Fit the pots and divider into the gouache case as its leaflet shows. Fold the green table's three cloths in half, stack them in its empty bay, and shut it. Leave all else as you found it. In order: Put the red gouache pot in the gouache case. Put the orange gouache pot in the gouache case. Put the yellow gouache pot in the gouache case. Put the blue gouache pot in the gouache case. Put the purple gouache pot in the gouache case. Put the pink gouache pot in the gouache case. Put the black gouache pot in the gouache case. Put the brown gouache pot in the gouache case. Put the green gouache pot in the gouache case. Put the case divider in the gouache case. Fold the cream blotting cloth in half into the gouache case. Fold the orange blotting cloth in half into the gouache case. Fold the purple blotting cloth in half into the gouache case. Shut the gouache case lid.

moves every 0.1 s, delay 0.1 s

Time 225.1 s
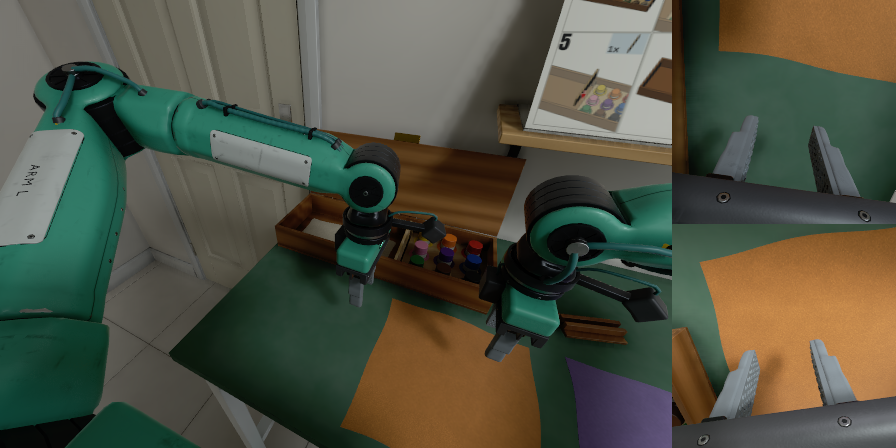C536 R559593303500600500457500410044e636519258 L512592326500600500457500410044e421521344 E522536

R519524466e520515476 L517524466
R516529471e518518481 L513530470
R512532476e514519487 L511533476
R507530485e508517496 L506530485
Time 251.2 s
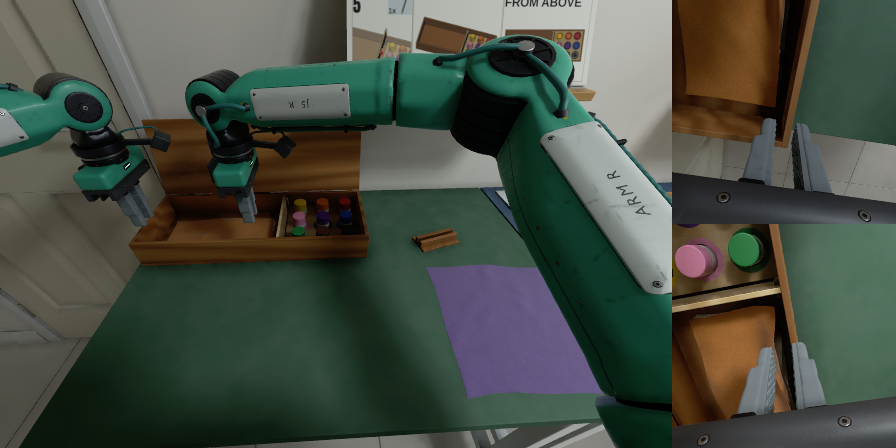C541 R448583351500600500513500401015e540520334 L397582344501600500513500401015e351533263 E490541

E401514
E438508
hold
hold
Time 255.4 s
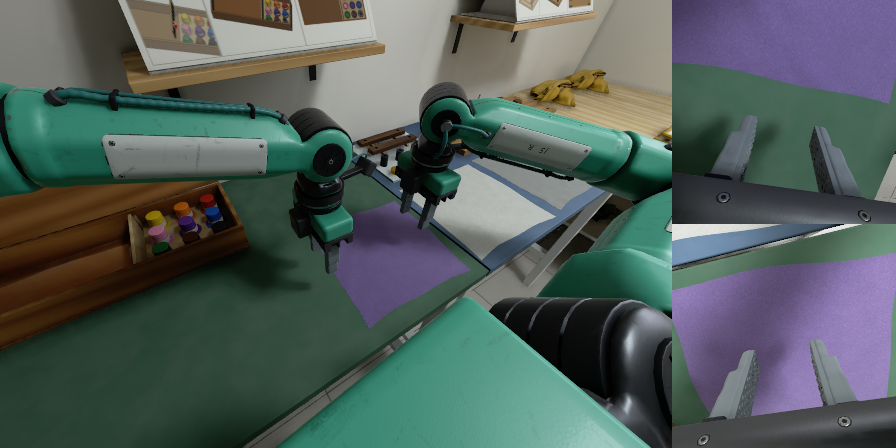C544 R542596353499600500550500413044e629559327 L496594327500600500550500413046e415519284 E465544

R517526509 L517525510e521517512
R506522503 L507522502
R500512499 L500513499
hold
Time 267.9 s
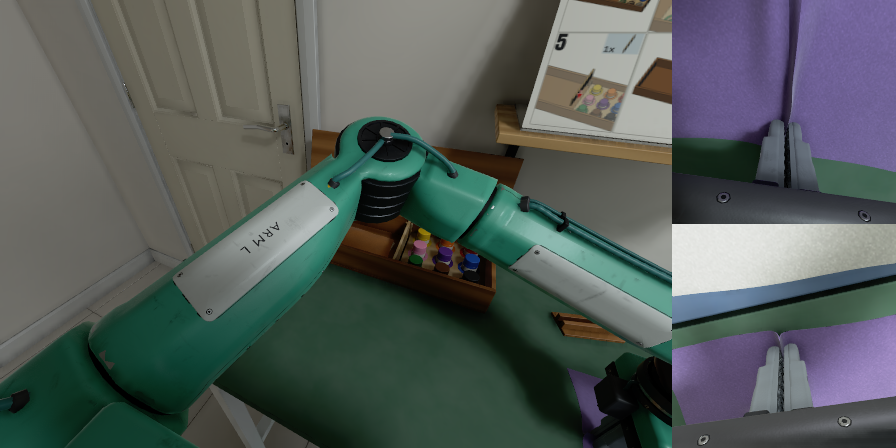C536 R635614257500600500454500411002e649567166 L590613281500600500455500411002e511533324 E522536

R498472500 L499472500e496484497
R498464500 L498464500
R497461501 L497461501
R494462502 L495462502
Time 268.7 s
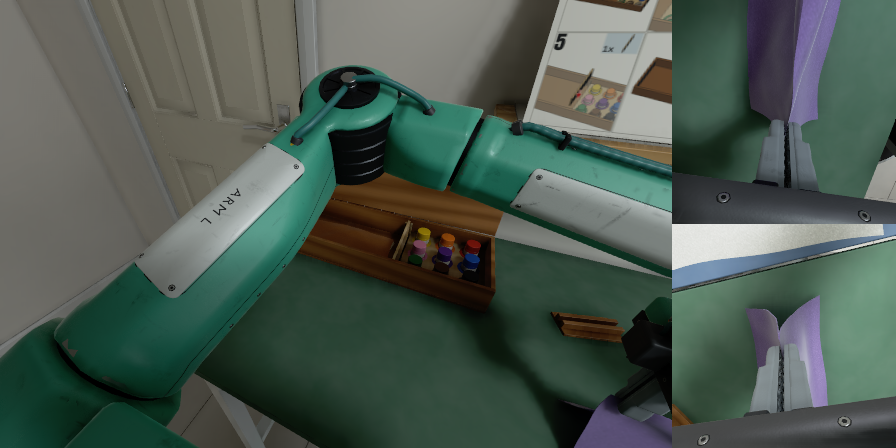C536 R629589260500600500454501411002e652561173 L584588284500600500455500411002e503521325 E522536

R466489517 L466490516
R466491517500499500500e506473528 L466490516
R466491517 L466491516
R467490517 L465491516e468493514
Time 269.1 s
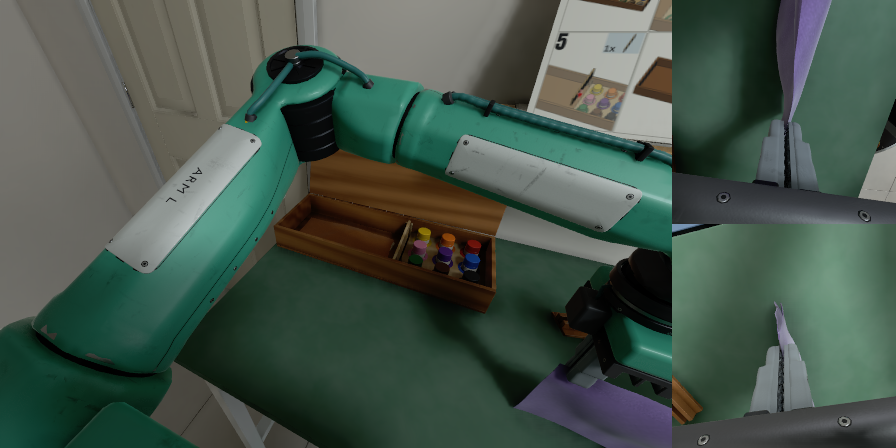C536 R617586266501600500455500411002e656551185 L572584290500600500455500411002e490517332 E522536

R466491517 L465491516
R466491517 L466490516500499500500
R466491517 L466491516
R466491517500499501500e495473535 L466491517e465497510
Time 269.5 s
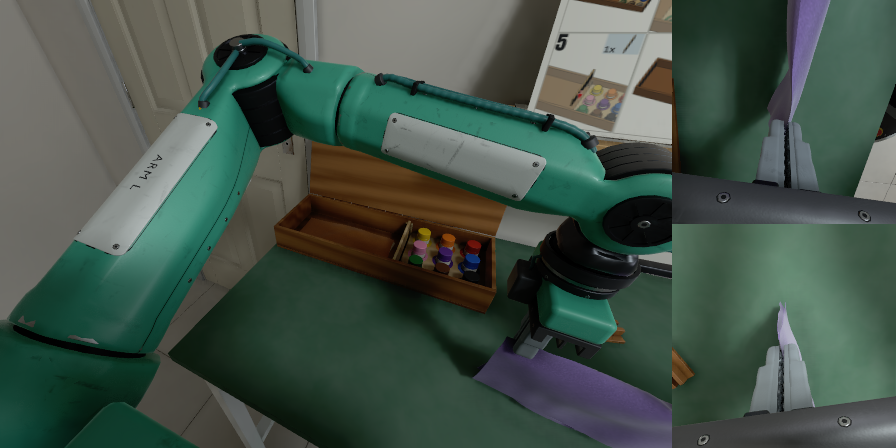C536 R602582274501600500455500411002e657539199 L557580297501600500455500411002e476514338 E522536

R466491517e493473535 L466491517e465496508
R466490517e491474536 L466491516
R466491517e489476537 L466491516
R466491517e487477537 L465492517501499501500
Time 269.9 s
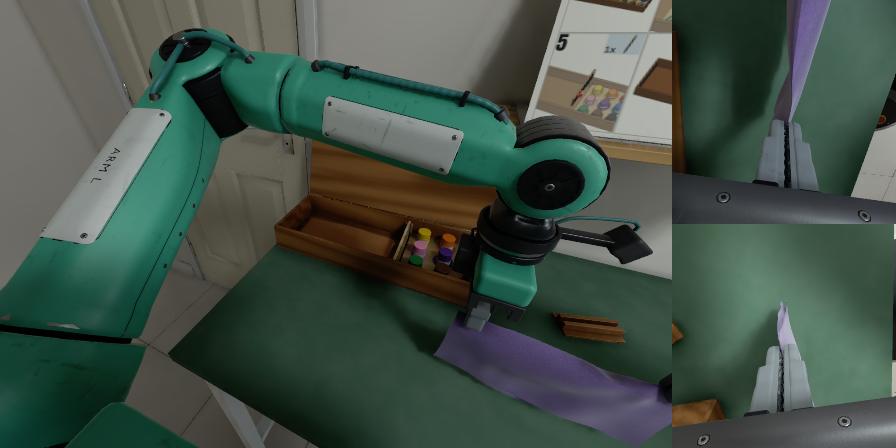C536 R588578282500600500456500410002e654527214 L543577304501600499455500411002e460513342 E522536

R466492517501500500500e485478537 L466492517
R466493518e484479536 L466493517
R466493518501499500500e482481536 L466493517501500500500
R466493518e480483536 L466494518
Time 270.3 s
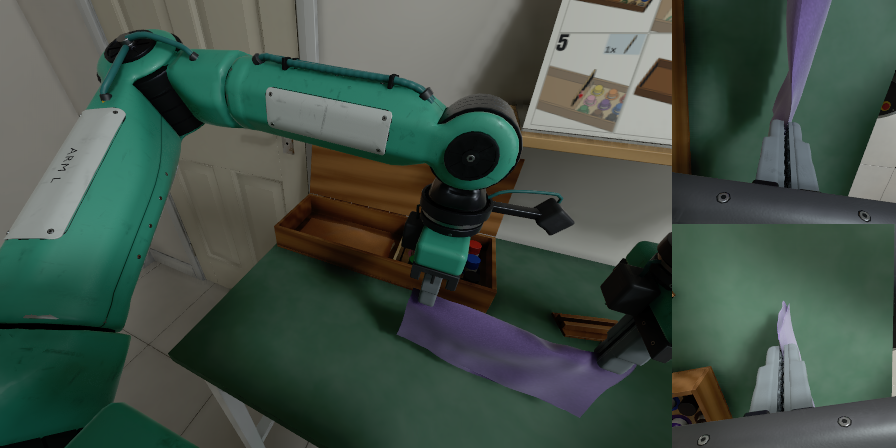C536 R576576288501600500456501410002e647518230 L531574310500600500456500410002e444513343 E522536

R467494518501499500500e479484535 L466493518
R467494518e477485533 L466494518501499500500
R467494518501500500500e476486532 L467494518
R467494518e475487532 L467494518
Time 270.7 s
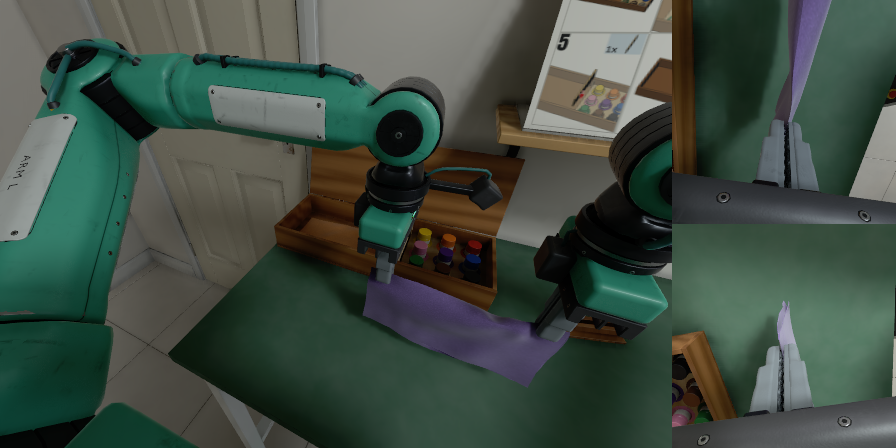C536 R563573296501600501457501410002e639510244 L517572318501600501457501410002e427516343 E522536

R467494518501499500500e474488531 L467493518501500500500
R467494518501499500500 L466494518
R467493519 L467494518501499500500
R469493520501500500500 L468494519501499500500
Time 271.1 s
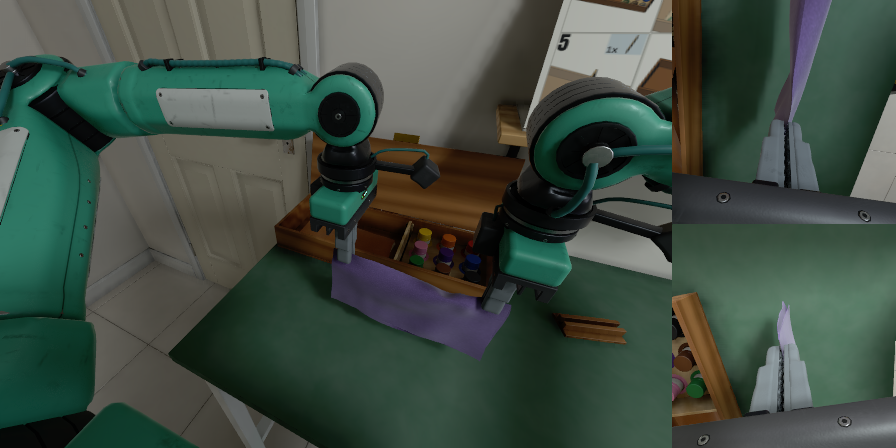C536 R548571305502600502457502410002e628505256 L502569327501600502457502410002e412519340 E522536

R471494522502499500500 L471494522502499499500
R473495525502499499500e472494523 L473494525e472511490
R476495528502500499500 L476494528502500500500e475508490
R478495530503500499500 L478495530502500500500
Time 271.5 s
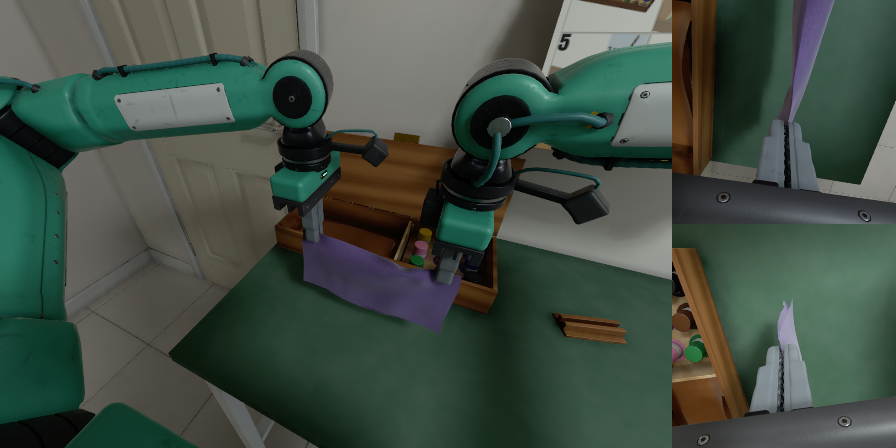C536 R537568314502600503458504409002e616502267 L491567335502600503458504409002e398525336 E522536

R480495530 L480495530503500499500
R481495530503500500500 L480495531
R481495531503500499500 L480494531503499500500
R481495531 L480494531503499500500
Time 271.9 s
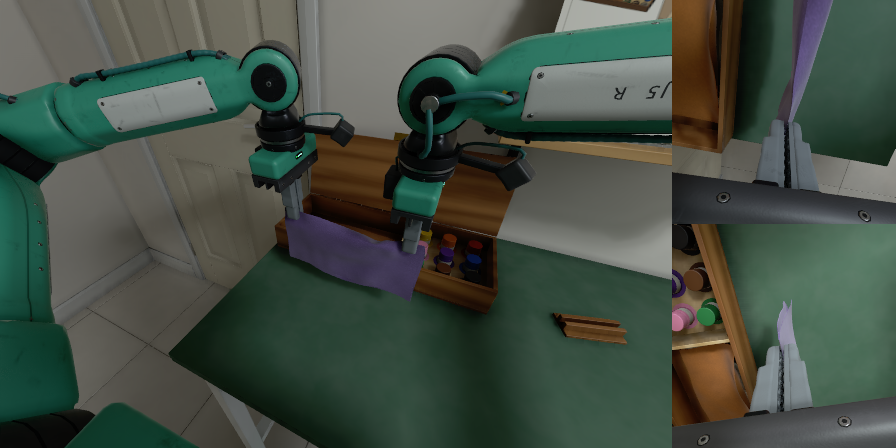C536 R527566328504600507458508410002e605501275 L481565350504600506458507410002e390529333 E522536

R481495531502500499500 L481495531503500499500
R482495531503500500500 L482495532503500499500e491505495
R487495533504499499500 L486495534503500499500e496502498
R494496535504500499500 L493495535503500499500
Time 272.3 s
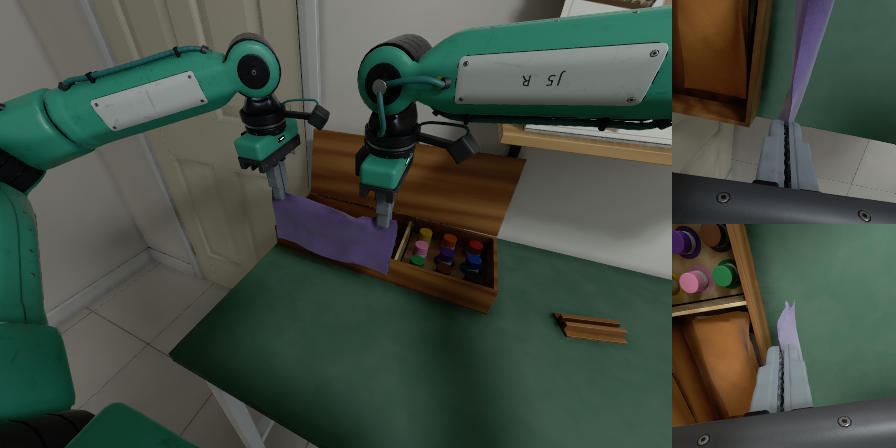C536 R520565340505599509458510410002e594503283 L474563362505599509458510410002e385532330 E522536

R502497536504500498500 L502498536504500499500
R509499536505500498500e487507509 L509499536505500498500
R514499535505500498500e490507507 L514499535505500498500
R517498534505500498500e492508507 L516498534506500498500
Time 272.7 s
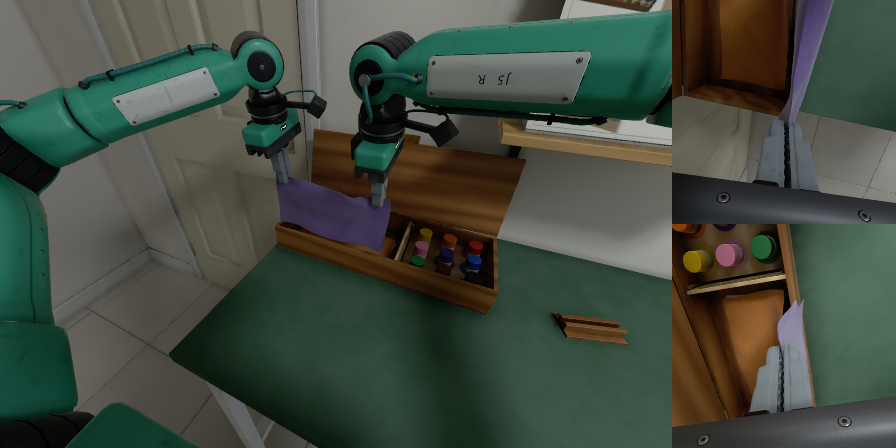C536 R520564358507599515459517410002e587505287 L474563379507599514458516410002e388533332 E522536

R517498534505500498500 L518498534506500498500
R517499534505500498500 L518499534505499498500e520497511
R517500534505500498500 L518500534505499498500e521497511
R517502534505500498500 L518501534505500497500e521499511
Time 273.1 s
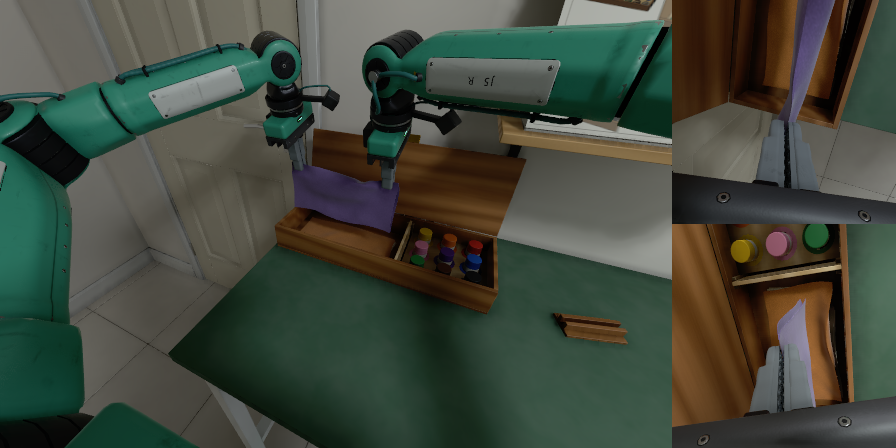C536 R527564372510597521459523412002e584508290 L480562394509597521460523411002e396531337 E522536

R516506532506500498500 L517507532506500497500
R515514529507500497500 L515515530507500497500
R512522523506500497500 L512523523506500498500
R508528515504500498500 L509528515504500498500
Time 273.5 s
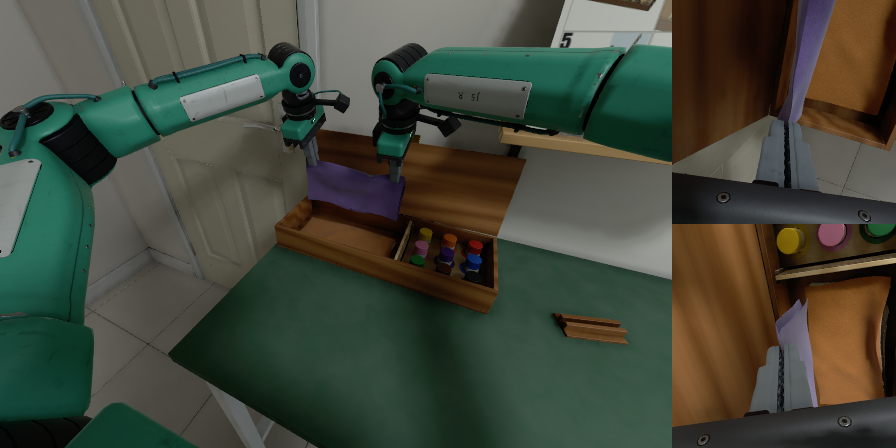C536 R533567385513595527460530413002e581513294 L486566406513595527460530413002e403532341 E522536

R504526507 L506526506
R502520501 L502520501
R501509498501500500500 L500510498501500500500
R500503498
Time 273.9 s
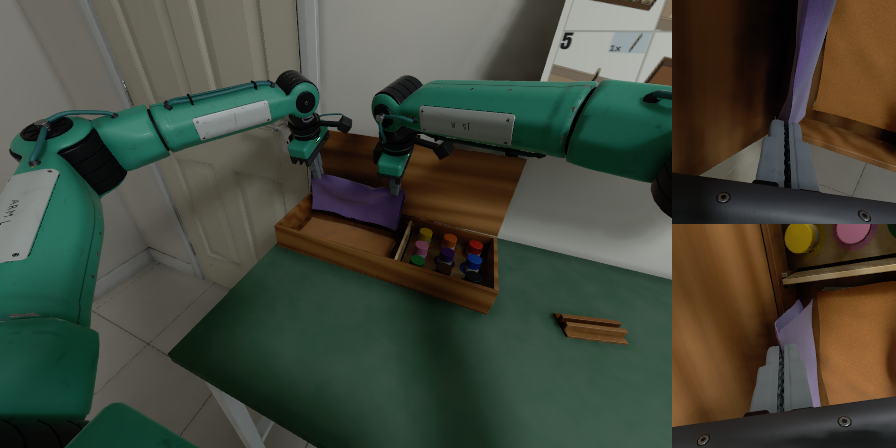C536 R535578389515594531461534415002e581519296 L488577411514594530461534414002e403538343 E522536

hold
hold
hold
hold
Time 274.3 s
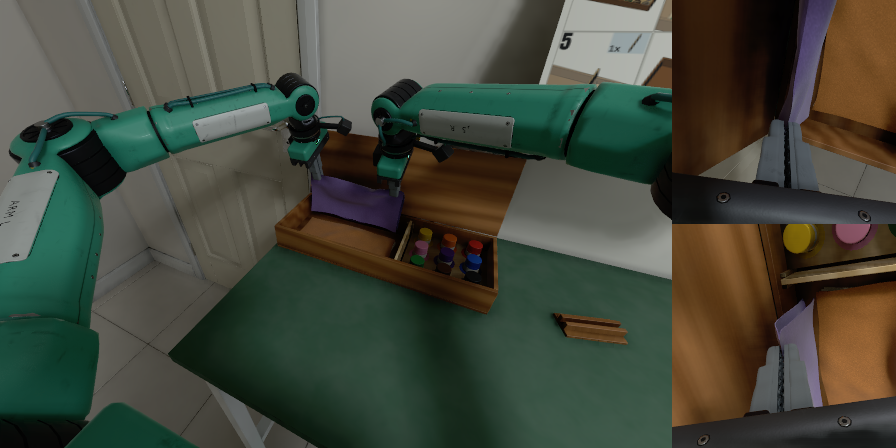C536 R535579389515594531461534415002e581519296 L488577411514594531461534415002e403538343 E522536

R501498498 L502499498e503498501
R502498497 L503498497e503498501
L502498497e503498501
R502499498
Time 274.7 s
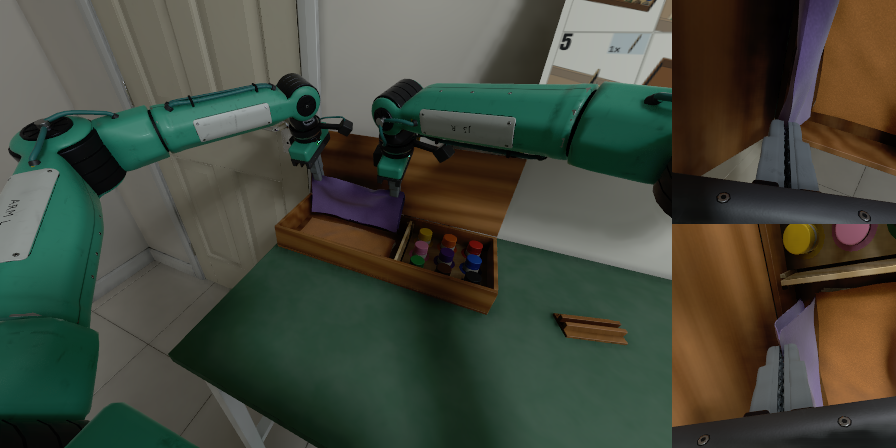C536 R535579389515594531461534415002e582519296 L489577410514594531461534415002e403537343 E522536

hold
hold
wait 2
R501502499 L501502500
R502506500 L501506500499500500500
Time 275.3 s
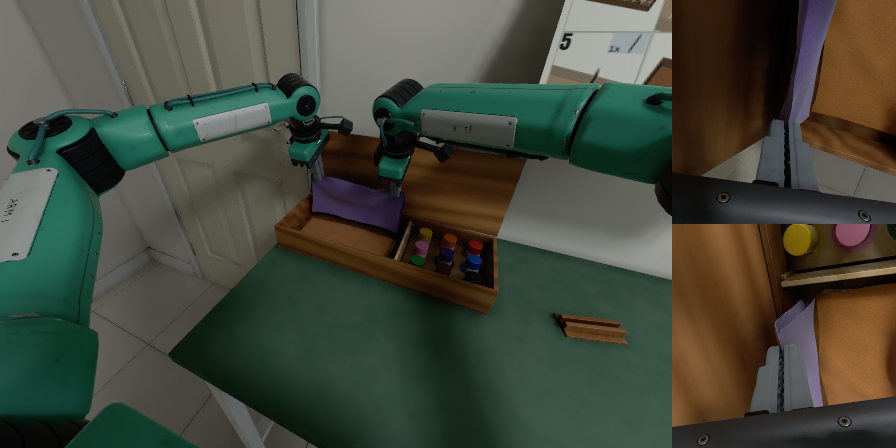C536 R535579389515594531461534415002e582519296 L489577410514594531461534415002e403537343 E522536

R502511502499500501500 L502510501498500501500
R503513503498500501500 L502512501497500502500
R502513502497500502500 L500512497495500503500
R500512498495500502500 L497510491492500504500
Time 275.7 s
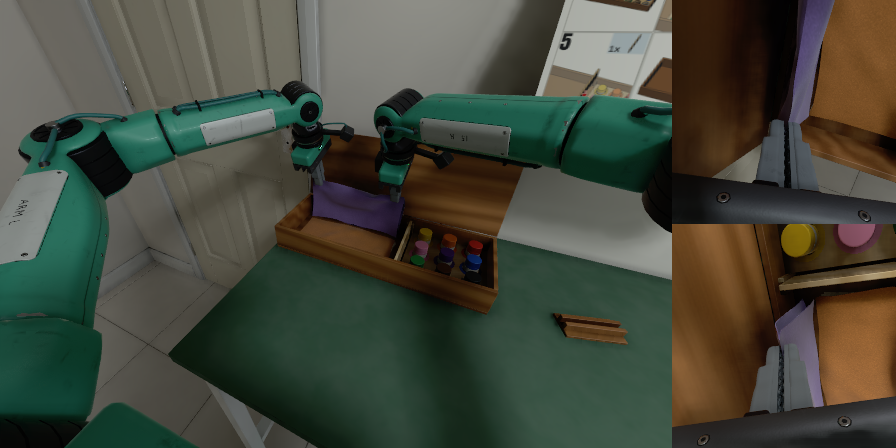C536 R536584390514595529460532414002e582522297 L489582411512595527460530413002e405538344 E522536

R496510491493500503500 L495507487491500504500
R494508485491500504500 L494507486491500504500
R494508484492500504500 L494508486493500503500
R494509485493500503500 L495509486495500503500
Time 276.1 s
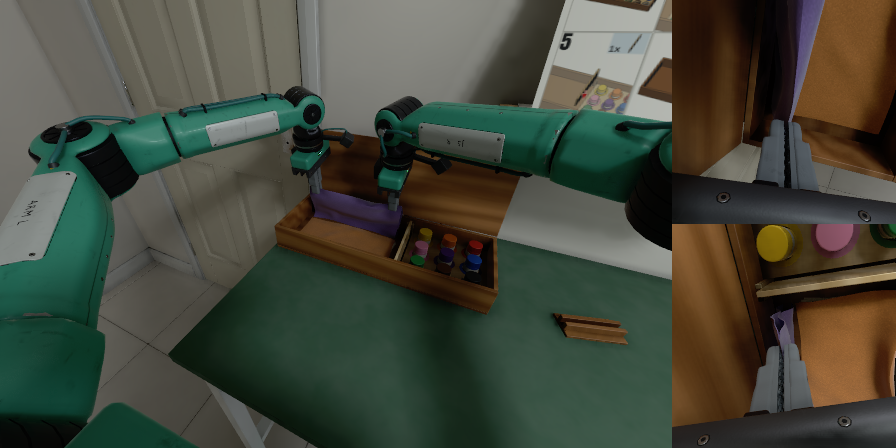C536 R534588387509598518459521411002e582526299 L487586407507599515459517410002e407540345 E522536

R494509485494500503500 L495510486496500502500
R494509485495500503500 L495510487496500502500
R495510486496500503500 L495510487496500502500e499502500
R495510486495500502500 L495509487496500502500e499501500
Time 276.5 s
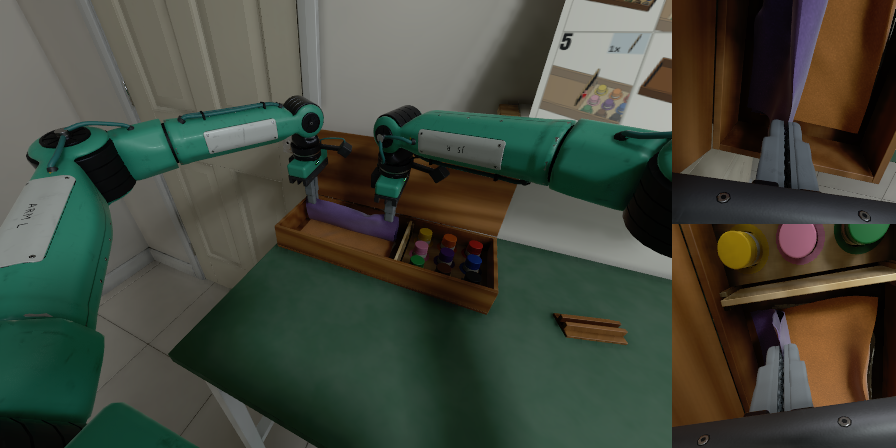C536 R532592382506599511458513410002e583528300 L485590402505599510459511410002e405541344 E522536

R495509486495500502500 L495509487496500502500
R494508486496500502500 L494510486496500502500
R495509486497500502500 L495510487
R495509486498500501500 L495509487498500501500
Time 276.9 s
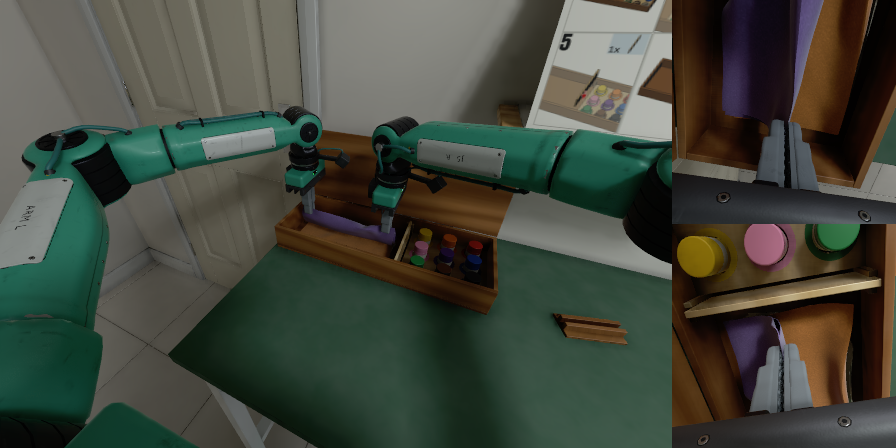C536 R529597376502600505458505409002e585530300 L482596396502600504458504409002e403542344 E522536

R495509486498500501500 L495510487
R495509486e501501500 L495510487498500501500
R495509486498500501500 L495510487
R495509487 L495509487498500501500
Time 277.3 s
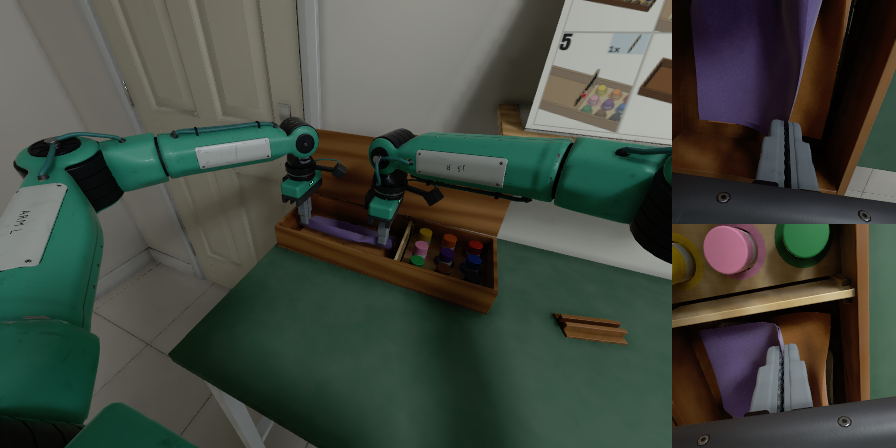C536 R527601371501600502458502409002e586530300 L480600392501600502458502409002e400544343 E522536

R495509486498500501500 L495509488
R495509487 L496509488
R496507489 L497508490
R497505492 L498505492499500500500
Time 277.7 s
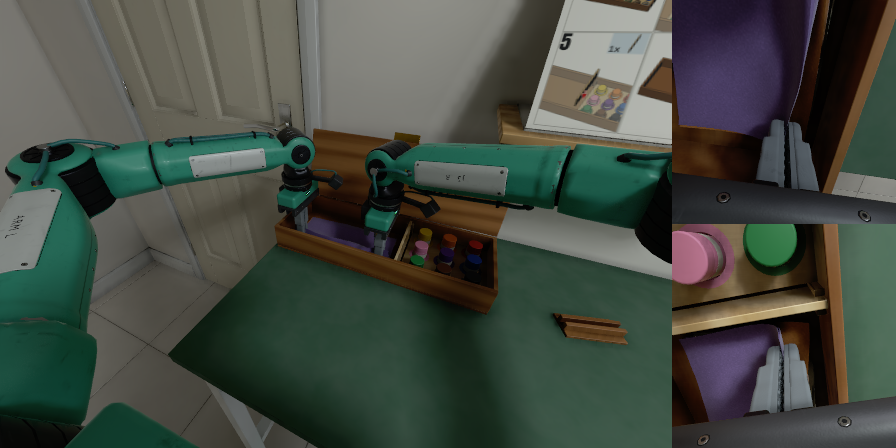C536 R525605366500600500458500409002e588531299 L478604388500600500458500409002e397546341 E522536

R499502495 L499502495
hold
L500499499
hold
R500499499500500500513 L500499499501500500513
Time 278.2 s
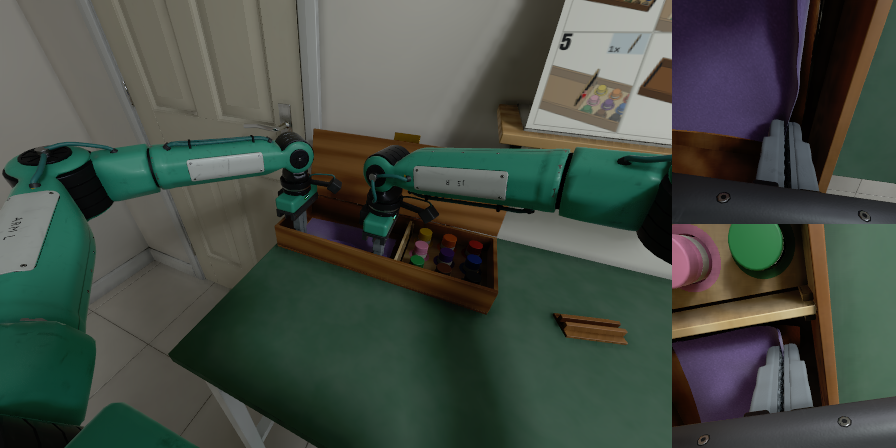C536 R524606364500600500458500409002e588531299 L477606386500600499458500409002e396547341 E522536

hold
hold
hold
R501498499 L501498499
R501495499 L501495499e503495501
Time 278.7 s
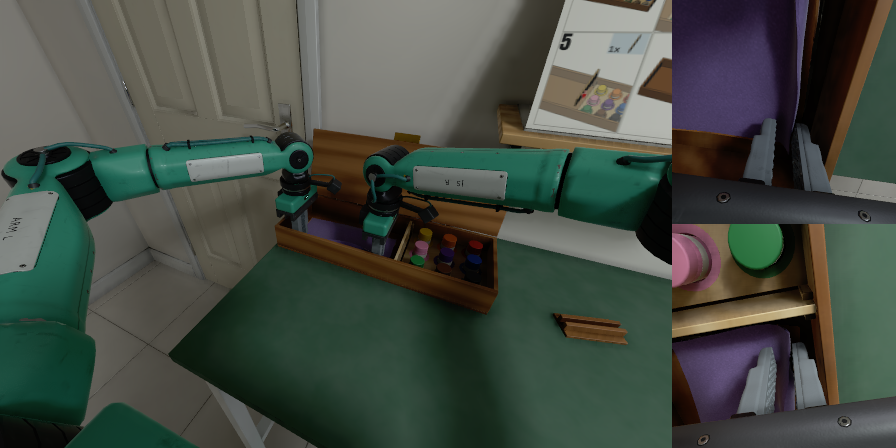C536 R524606364500600500458500409015e588531300 L477606386500600500458500409015e396547341 E522536

R500490499 L500490499
R500483498 L500483499
R500478498 L500477499
R500472498 L500471498
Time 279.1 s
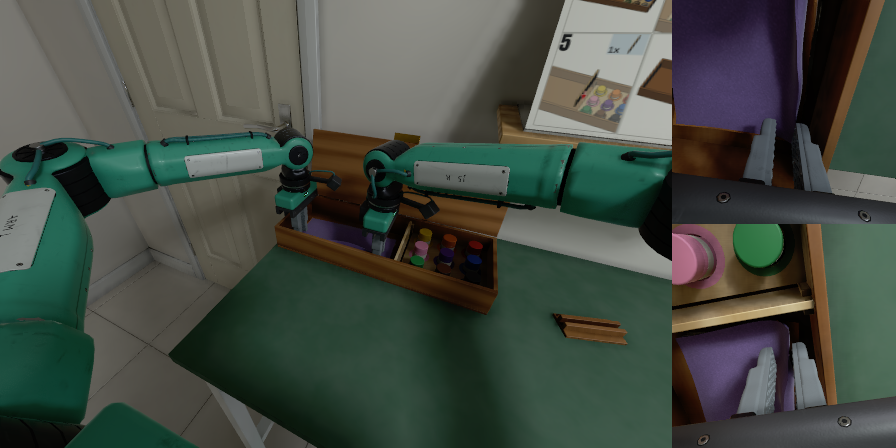C536 R524604364500600500458500409015e588530299 L477604386500600500458500409015e396545341 E522536

R500468497 L500468497
R498469494 L499468494
R497475491 L497471491
R495481488 L495477488e495492495
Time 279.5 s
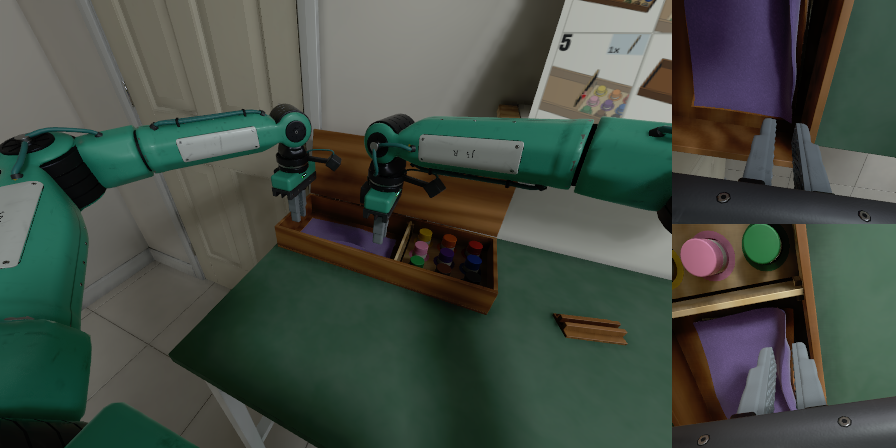C536 R524593364500600500458500409015e588524297 L477592385500600500458500409015e395541340 E522536

R496486487 L495485487e495493495
R497492490 L496492491
L499496496
hold
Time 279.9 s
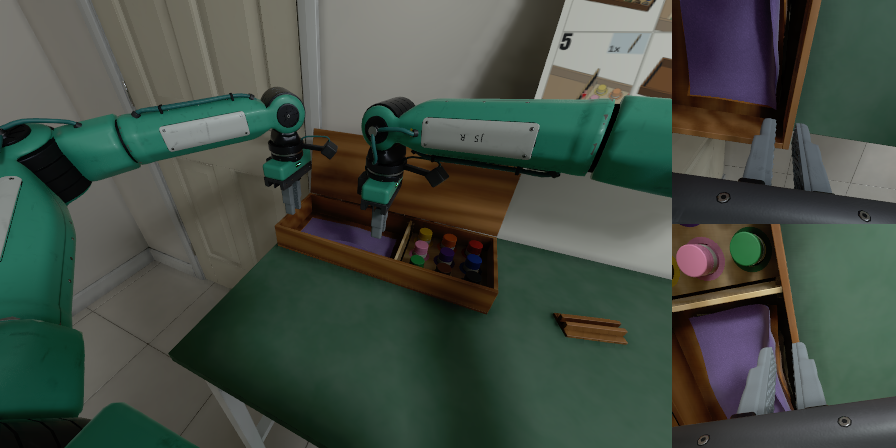C536 R522585359500600500458500409015e589520295 L475584381500600500458501409015e393538338 E522536

hold
R506498491500500500540 L504494499500496499540
R512496482500500500540 L507489499500492498540
R519495473501500500540e525489485 L511483500500488496540
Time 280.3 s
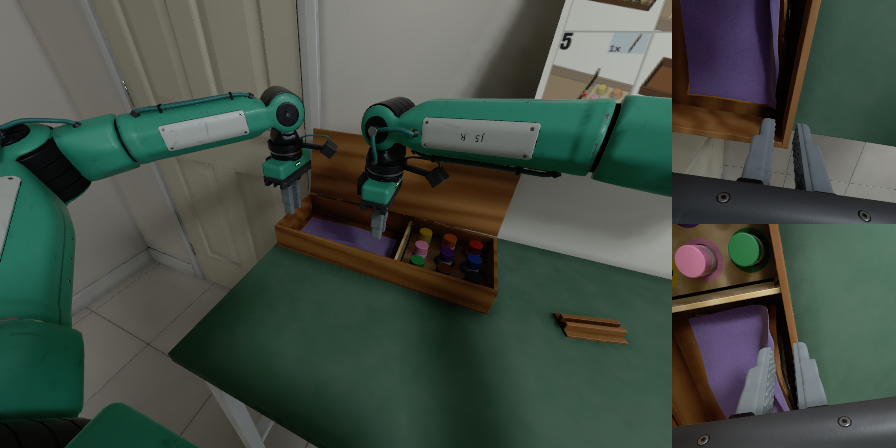C536 R522585359500600500458500409016e590520295 L475583381500600500459500409016e393538338 E522536

R524495467500500500540e530488481 L514479500499485495535
R526495463500500500533 L515477501499483495500
R527495462 L515477502500482495500
R526495462 L514477502500482495500
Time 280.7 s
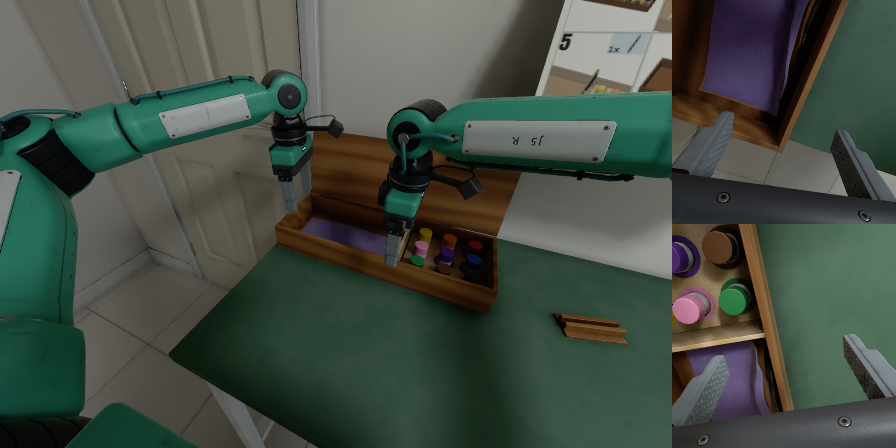C536 R530584348500600500458501409098e602515287 L480576381506600500476501403084e395536338 E522536

R526494462 L514477501500482494500
R525495462 L515478502499482494500
R524496461e528495473 L516478502499483495500e510489501
R522497460e526495472 L517479502500483495500e511488501
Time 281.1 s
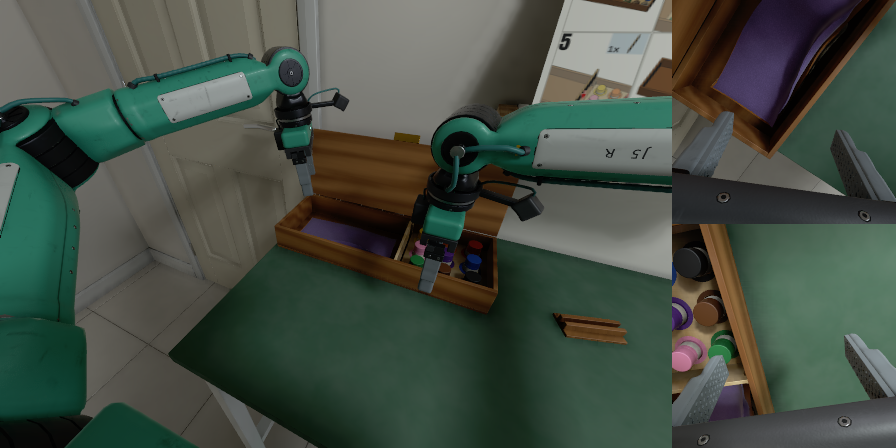C536 R542582330500600501458501409100e616512276 L486566383515599502506501400084e398533339 E522536

R520498459e525497472 L518479502501483494500e510490502
R519498459e525499472 L521480503502483494500e512491503
R519498459e524500471 L525480505503483494500e515489503
R520498458e524502469 L527481506504483494500
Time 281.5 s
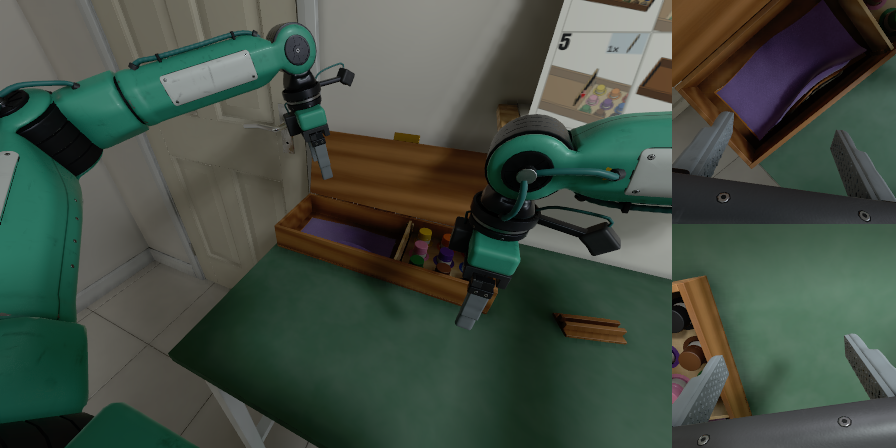C536 R549581316500600501458501409100e627510264 L492559384521598506527500404084e402528339 E522536

R519498458e523503468 L528482506505483494500
R519498458e522504467 L529483506505483494500
R518498460e521505467 L529484506505484494500
R515498467e517505472 L528484506505484494500
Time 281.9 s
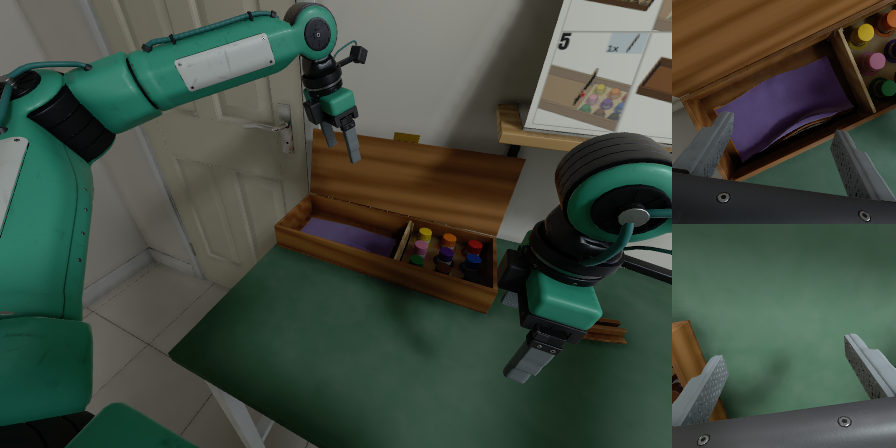C536 R558580297500600501458501409100e636511250 L505551388526595519553502415084e408523340 E522536

R511499476e512505480 L528483506505483494500
R505499487 L528483506505483493500
R502499495 L528484507505483494500
L527485508505484494500
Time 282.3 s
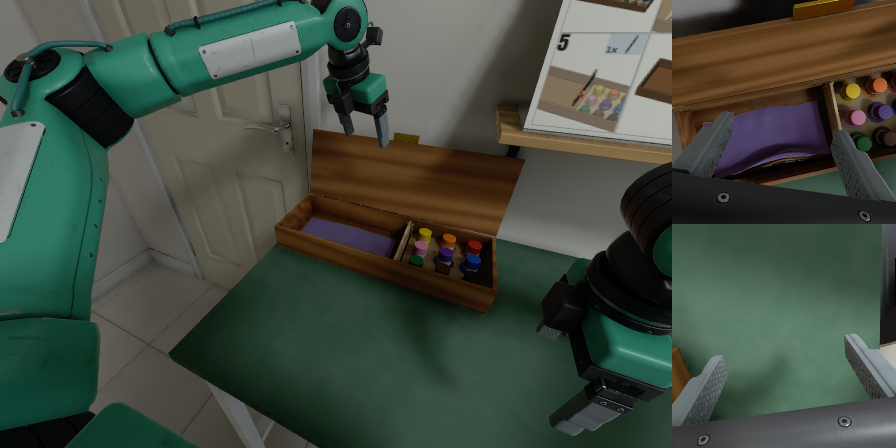C536 R563580287500600501458501409100e642513240 L515545390528591531570503429084e417517341 E522536

L528488510505485494500
L531492515505486495500
L533496519506488496500e538493502
L528498518505491497500
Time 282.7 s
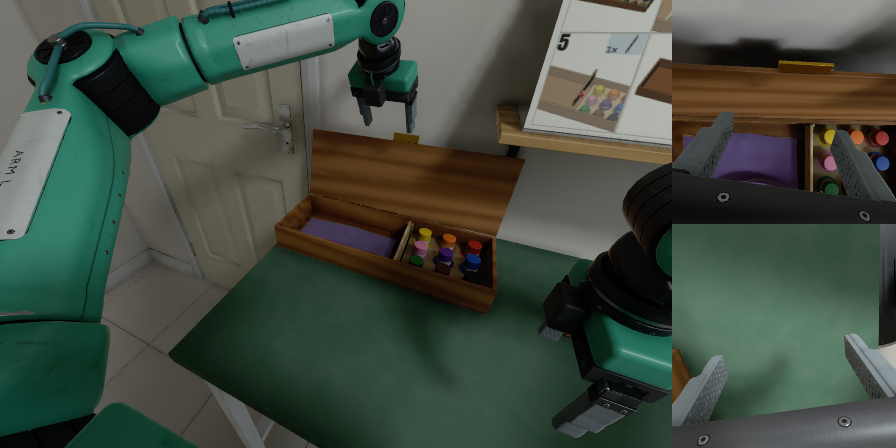C536 R563580287500600500458500409100e642513240 L529539396526586544586500449084e429513342 E522536

L520498513504494498500
L509499507503496499500
hold
L499499499
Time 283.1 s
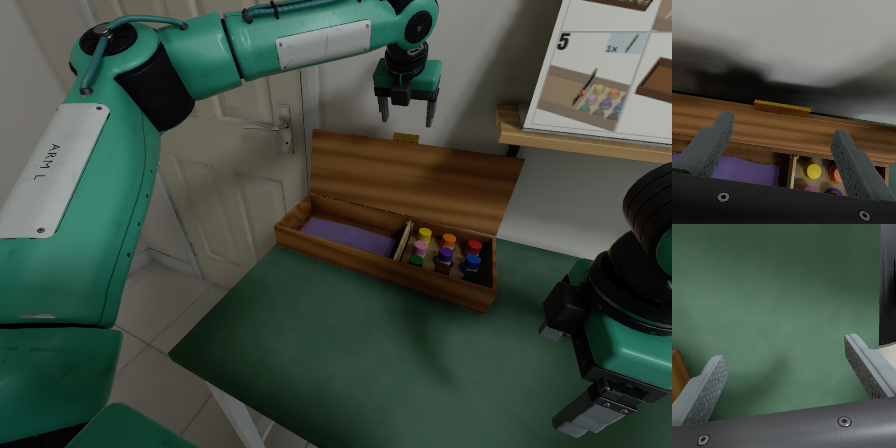C536 R563580287500600500458500409100e642513240 L538539401524583551591500458084e439511342 E522536

hold
hold
hold
R499500500 L498499500
R498500500
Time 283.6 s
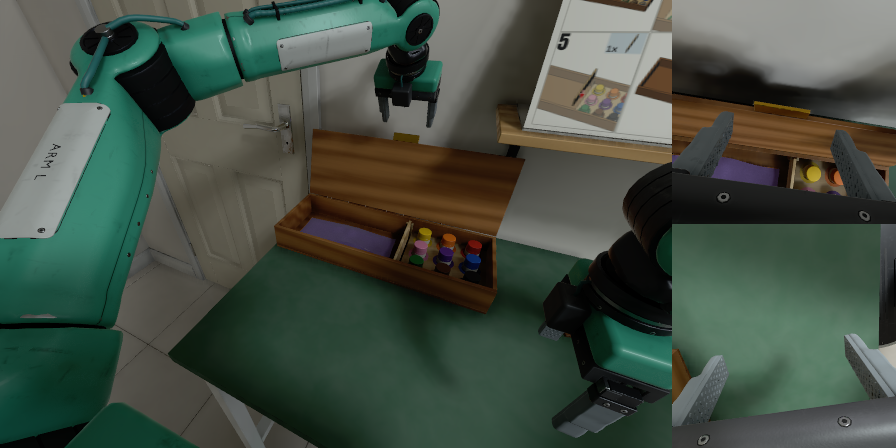C536 R563580287500600500458500409100e642513240 L538539402523582552591500458084e439511342 E522536

hold
hold
hold
L500503501
L501507504
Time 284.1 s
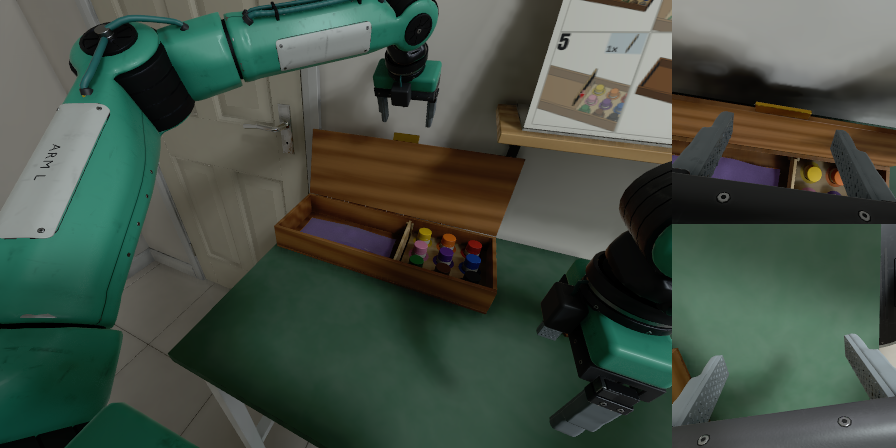C536 R562580287500600500458500409100e641513240 L538539402523582552591500458084e439511342 E522536

L503512507
L504515509
L504518510
L504517509
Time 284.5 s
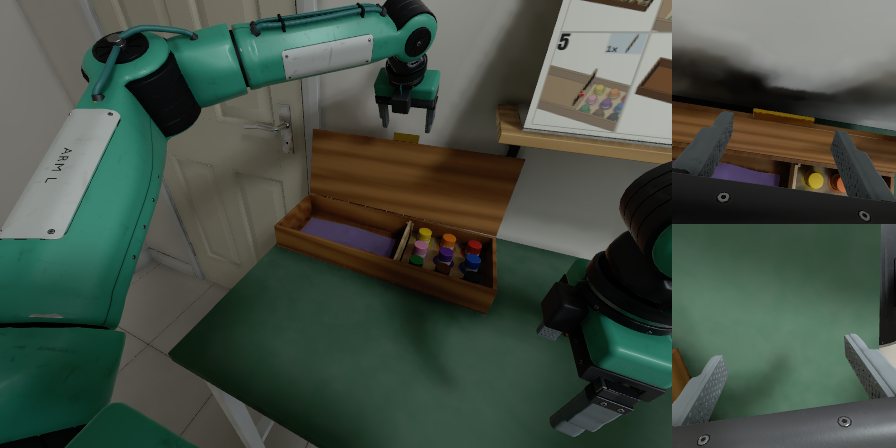C536 R562580287500600500458500409100e641513240 L539544405523582552591500458084e440514343 E522536

L503513507e506506503
L502509505
L501504502
hold
